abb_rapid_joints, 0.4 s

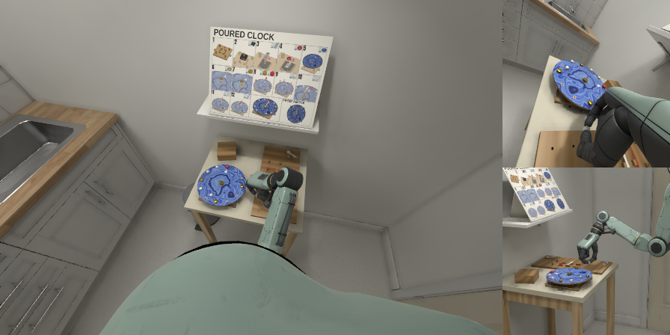R joints 37 7 109 34 -98 -57, 504 -173 53, 0 -1 -100, 87 50 -1, 0, tips 22 41 128, 24 69 130, 8 53 79, -13 49 70. Torso joints 710. Base. Head -17 53. Camera 101 -22 822, 58 -18 -80, -30 -96 0
MoveAbsJ [37.3,7.4,109.0,33.6,-98.4,-56.7], vmax, fine, tool0;
g_MoveTo 0.3;
Set_thumb [22.1,41.3,128.3];
Set_index [24.4,68.8,130.3];
Set_middle [8.1,52.6,78.7];
Set_ring [-13.1,49.2,70.5];
Set_torso [709.5];
Set_base [0.0,0.0,0.0];
Set_head [-17.2,52.7];

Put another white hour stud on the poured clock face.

MoveAbsJ [22.9,2.0,115.6,28.7,-92.9,-44.8], vmax, fine, tool0;
g_MoveTo 0.0;
Set_thumb [22.4,44.1,127.1];
Set_index [25.4,66.1,129.0];
Set_middle [8.1,53.1,78.3];
Set_ring [-14.1,51.0,69.8];
Set_head [-17.1,52.7];
